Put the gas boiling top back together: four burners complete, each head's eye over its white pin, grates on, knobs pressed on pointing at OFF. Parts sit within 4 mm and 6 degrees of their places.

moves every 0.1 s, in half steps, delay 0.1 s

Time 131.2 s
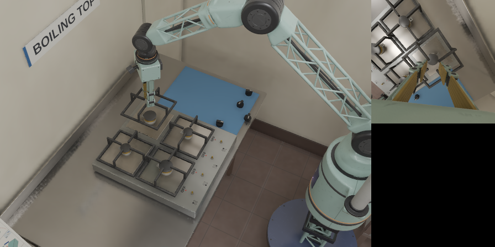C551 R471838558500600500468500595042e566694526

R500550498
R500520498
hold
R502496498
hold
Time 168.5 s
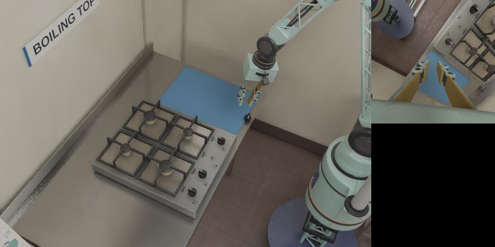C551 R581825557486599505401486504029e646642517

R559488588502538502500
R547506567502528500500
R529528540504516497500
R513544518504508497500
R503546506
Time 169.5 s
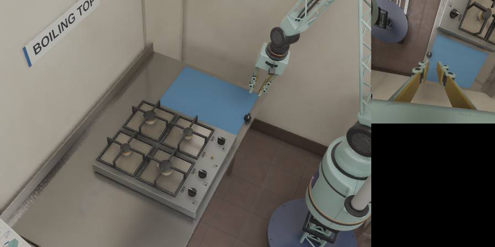C551 R593832575485599508406483529029e644645528

hold
R500502500
R500510500e500510500
R500524500e500524500
R500538500e500538500
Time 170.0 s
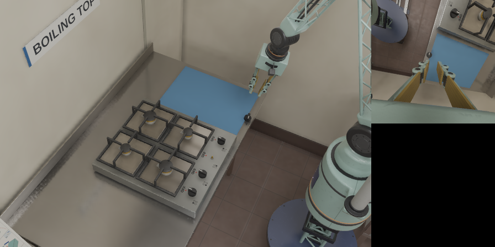C551 R593835575485599508406483529029e644647528

R500548500e496546503
R500554500e493550507
R500550500e495546505
R500544500e498542500
R502542500e500542498
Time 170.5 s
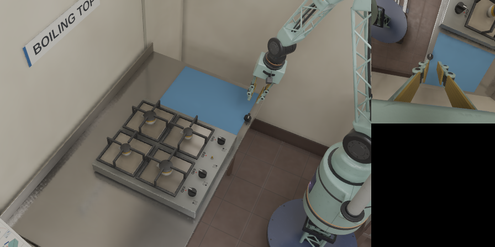C551 R593847575485599508406483529029e643658529

R500544500e500544500
R500542500e500544500
R500542500e500542498
R500542500e502542498
R500542500e502544498
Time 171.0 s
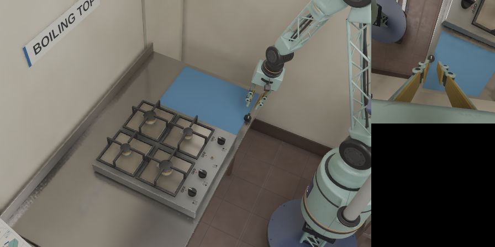C551 R593858575485599508406483529029e643670529

R500542500e502544498
R500542500e502544498
R500540500e503542495
R500530500e510538488
R500516500
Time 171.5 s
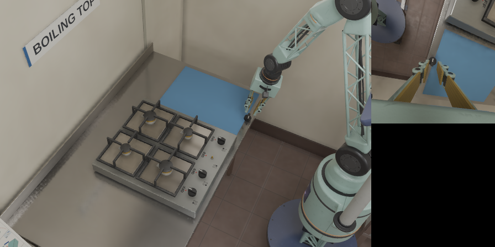C551 R593868575485599508406483529029e644680528

hold
hold
hold
hold
R500504500
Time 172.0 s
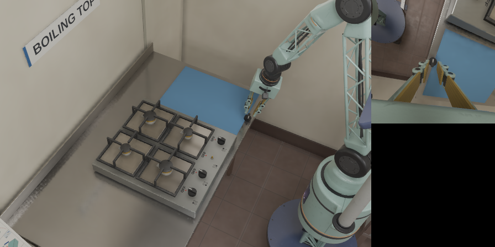C551 R593869575485599508406483529029e644681528

R500520502500502500500
R498538502498502500500
R494548503
R494544503500500500471
R496528503
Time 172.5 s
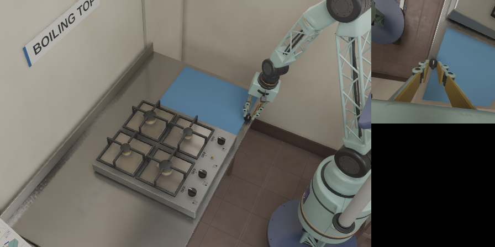C551 R592877575485599508406484530029e637686535

hold
hold
hold
hold
R500498500
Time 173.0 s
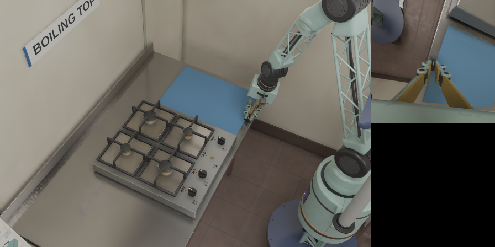C551 R592879575485599508406483530011e636686536

R498486498
R497466496500502500500
R494438491498506500500
R487420482496512501500
R474416464494524499500
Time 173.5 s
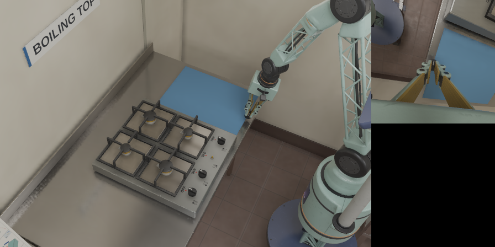C551 R591867574485599508407483534011e644681527

R463426449492536499500
R455440438492542499500
R451456433490546500500
R446470428488550500500
R445478426488552500500
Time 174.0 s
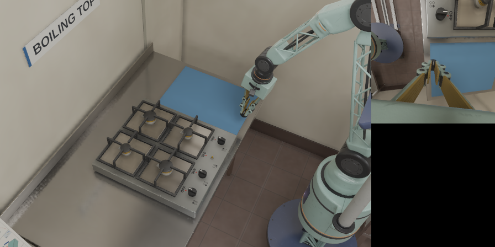C551 R580853559490599508427487567011e649676511

R447484422488552500500
R445490422488554502500
R442492420488556500500
R440492417488556500500
R437490415488558500500
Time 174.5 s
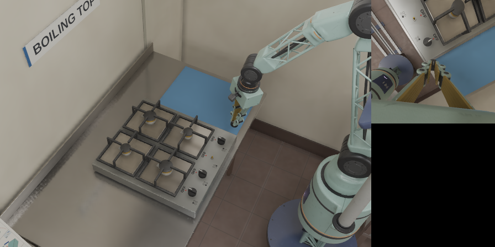C551 R566849539494600506467493594011e643677503

R439490413490560500500
R437492411490562500500
R436494409490562500500
R437494411489562498500
R440500417491558497500
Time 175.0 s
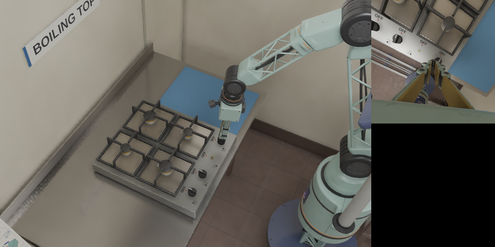C551 R550847517499600504520497598011e633679497

R445510426492552499500
R463530449494534499500
R483544472494518501500
R492550491
R499540496
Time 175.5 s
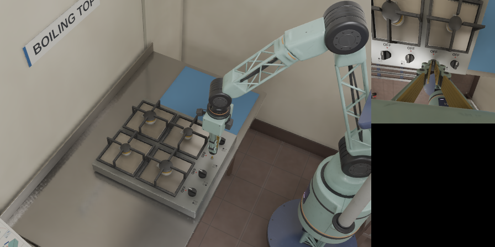C551 R542854506501600501546499589011e622683494

R500526500
R500512500
hold
hold
hold
R500510500
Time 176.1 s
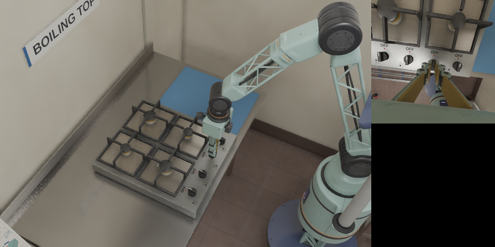C551 R542857506500600500545500589011e620684495

R502518502
R502522502
R502516500
R500514500
R500512500
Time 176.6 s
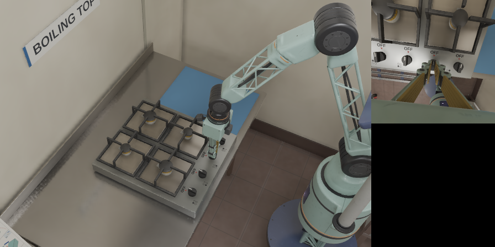C551 R542861506500600500545500589011e616686495

R500508500
hold
hold
hold
R500502500500498500500
R500506500
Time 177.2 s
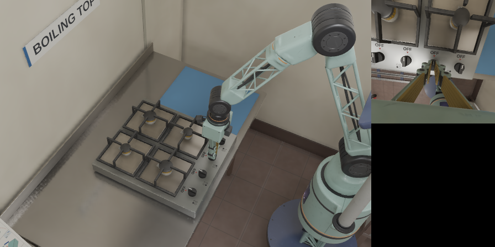C551 R542863506500600500545500589011e616686495

R500510500
R500512500
R500516500
R500520500
R500524500
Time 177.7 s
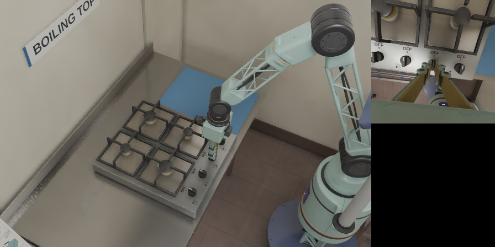C551 R542863506500600500545500589010e615687495

R500528500
hold
R500526500
R500514500
R500500500
R500498500
R500496500
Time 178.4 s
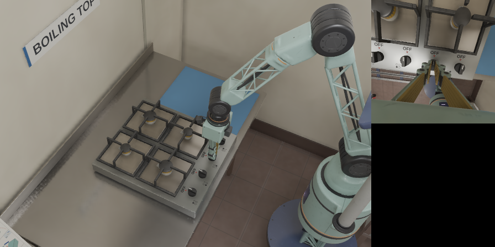C551 R542863506500600500545500589010e615687495

hold
hold
R500500500
hold
hold
hold
R500500500500500500513
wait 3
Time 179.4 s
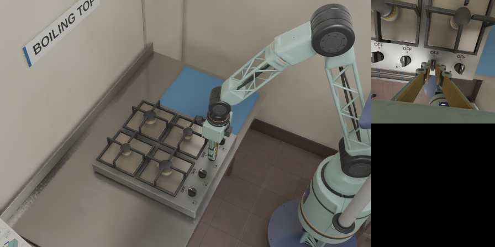C551 R542863506500600500545500589024e615686495

hold
hold
R500492500
R500474500
R500448500
R503416504
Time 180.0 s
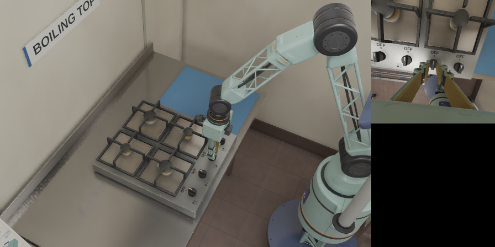C551 R542858506500600500545500589024e619685495

R507392515500500500540
R518382538500500500540
R530390560500500498540
R539408577500500498540
R539430577500502498540
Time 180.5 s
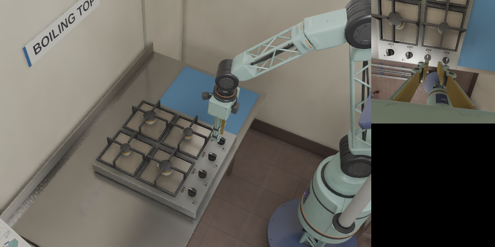C551 R548831517499600500545501590047e641677496

R531454564502502498540
R521474541502500498529
R509490519
hold
hold
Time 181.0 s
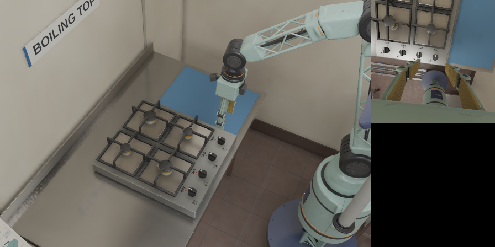C551 R553824526499600499545501589090e648675497

R500502502
hold
hold
hold
hold
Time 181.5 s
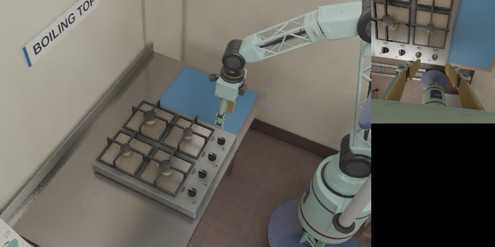C551 R553825526500600500545500589090e647675497

hold
hold
hold
hold
hold
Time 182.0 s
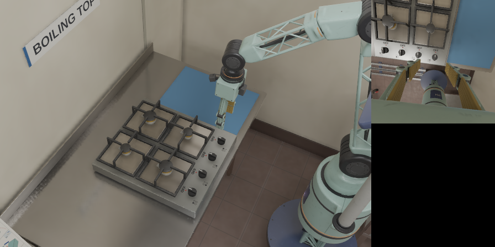C551 R553825526500600500545500589090e647675497

done
